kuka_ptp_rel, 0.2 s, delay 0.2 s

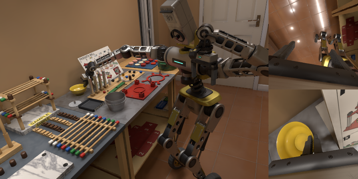R joints 96 61 -125 45 -93 48 73, 519 -688 54, 28 -47 -84, -96 -22 -19, 6. L joints 164 74 -117 125 134 -115 52, 240 300 326, 0 0 -100, -8 -100 0, 110. Torso joints 351. Base. Camera 931 892 709, -44 -79 -43, -85 52 -10

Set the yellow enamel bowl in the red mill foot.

R: PTP_REL {A1 0.58, A2 0.18, A3 -0.01, A4 0.32, A5 -0.26, A6 0.43, A7 -0.02}
R: GRIP(0.1)
L: PTP_REL {A1 0.01, A2 0.05, A3 0.00, A4 0.02, A5 -0.01, A6 -0.03, A7 0.00}
